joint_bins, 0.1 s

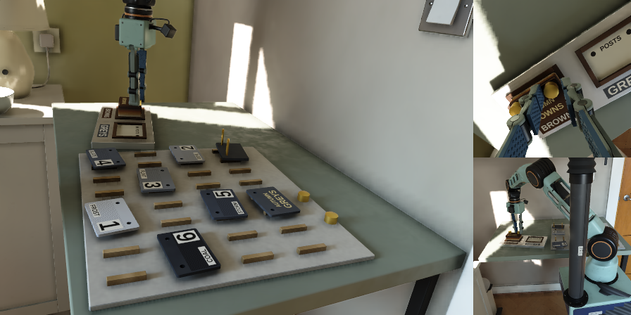R joints -59 42 -36 75 25 71 57, 489 359 75, 0 1 -100, -57 -82 -1, 29. Torso joints 261. Base. Camera 195 -588 319, 50 78 -37, 86 -50 11

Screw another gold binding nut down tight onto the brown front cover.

134 126 139 127 120 127 87 52 128 128 128 128
